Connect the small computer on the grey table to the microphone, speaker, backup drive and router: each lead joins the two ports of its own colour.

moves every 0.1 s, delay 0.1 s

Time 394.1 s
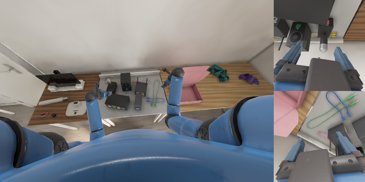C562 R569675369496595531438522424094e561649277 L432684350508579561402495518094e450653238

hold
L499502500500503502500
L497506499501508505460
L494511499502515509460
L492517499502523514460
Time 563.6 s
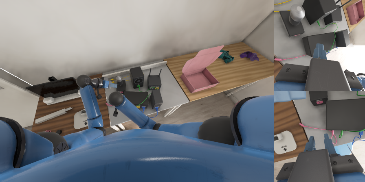C562 R468663318486593535598510515029e536650262 L464649343559573535580454462000e445651258

hold
hold
R500503500e500504500 L500503500e500504500
R500510500e500511500 L500510500e500511500
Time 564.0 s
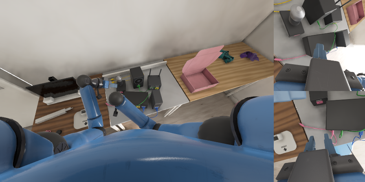C562 R468663318486593535598510515029e536650262 L464649343559573535580454462000e445651258

R501518500e500518500 L501518500e500518499
R500524500e502521499 L500524500e501521498
R500526500e502521499 L500526500e501521497
R500522500e501520499 L500522500e500520498
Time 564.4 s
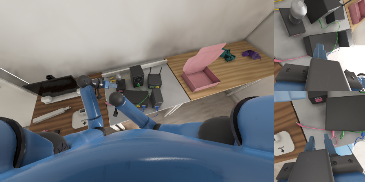C562 R468664318486593535598510515029e536650262 L464650343559573535580454462000e445652258

R500519500e500520500 L500519500e500520500
R500519500e500520500 L500519500e500520500
R500516500e499519501 L500516500e500520502
R500509500e497516502 L500509500e499516504
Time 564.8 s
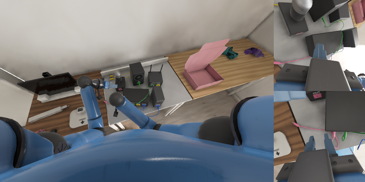C562 R468665318486593535598510515029e536650262 L464651343559573535580454462000e445652257

hold
hold
L500500499
hold
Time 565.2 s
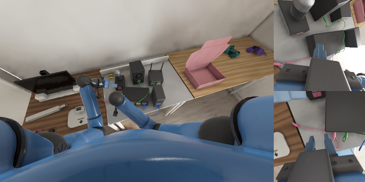C562 R468663318485593535598510515029e536650262 L464649343559573535580454462000e445651258

hold
R495499502500497500500 L492494501503498502500
R489498504500492500500 L483487502507497504500
R479496507501486501500 L469479503511495506500
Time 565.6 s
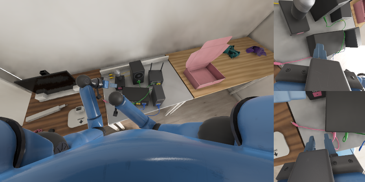C562 R467663318485593535598510517029e535650263 L463648343557573537581456462000e445651258

R471496509503481501500 L457474504514493509500
R466501511504478500500 L449475503514493512500
R462508512504477499500 L446480500512493514500
R461516512505476500500 L444485498510492515500
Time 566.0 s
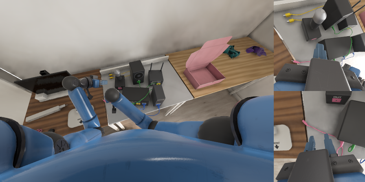C562 R456662322475591532590509543029e529647267 L445637344543571555589475463000e442651259

R461525512506475501500 L445489496508492516500
R463533512507477501500 L453491495506494515500
R467537510507479501500 L462494496504495512500
R476530507505484501500 L475497497502496508500
